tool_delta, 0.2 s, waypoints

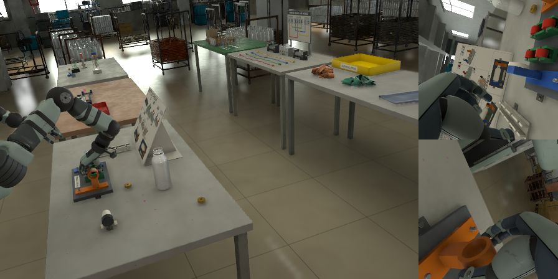R -573 701 1368, -11 96 24, -91 0 -42, 45, tips 16 6 105, 18 65 106, 2 64 106, -8 34 56. L -791 621 1589, 28 88 38, -96 28 6, 30, tips 13 -10 105, 13 -68 105, 5 -36 62, -8 -34 55. Base. Camera 794, -4 40 92, 100 10 0

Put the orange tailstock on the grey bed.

R497500491500500500517t498492499i501512499m502512499r500500499 L500500500500500500501t500500500i500500500m500499499r500500500 B500500500
